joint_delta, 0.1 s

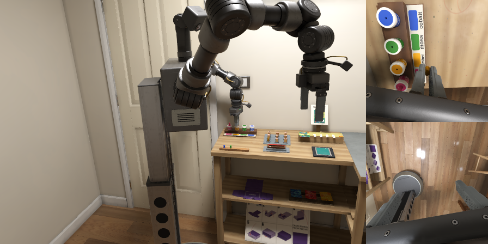R joints -20 137 25 105 -74 41 129, 440 -456 1334, 0 0 -100, 0 -100 0, 110. L joints 87 82 -118 106 -60 -8 81, 338 557 944, 0 0 -100, -52 -86 0, 9. Torso joints 883. Base. Camera 117 -1307 1611, -7 94 -32, 100 5 -8

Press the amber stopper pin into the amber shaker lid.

R499500500499500500499500 L504514516412488545411491 B500500500
